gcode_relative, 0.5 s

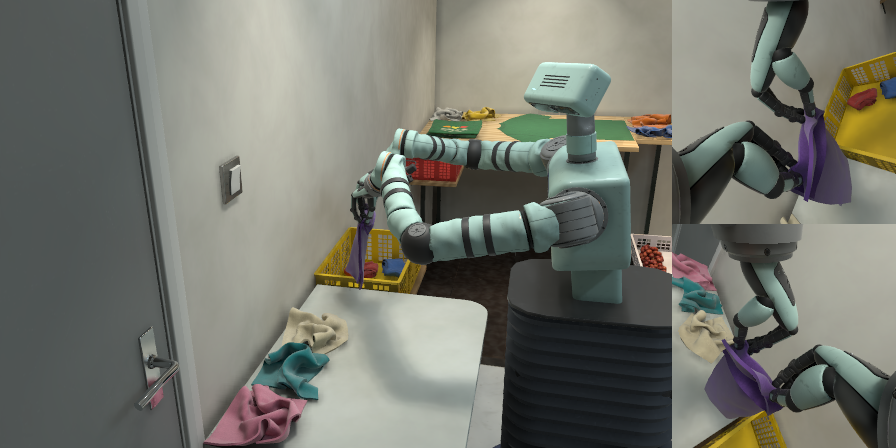R 585 -111 388, 7 3 -100, 88 46 8, 3, tips 13 34 104, 18 48 106, 3 50 104. L 584 -39 374, 7 -5 -100, -89 45 -9, 2, tips 13 -24 104, 18 -39 105, 3 -38 105. Base. Camera 147 1550 997, 29 -89 -36, -96 -29 -3

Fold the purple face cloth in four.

T1 G91 G1 X0.4 Y-3.2 Z-0.6 A0.2 B0.0 C0.0 S0.0
T2 G91 G1 X0.4 Y-3.2 Z-0.3 A0.2 B0.0 C0.0 S0.0
M100 (base) 1.5 -131.4 0.1
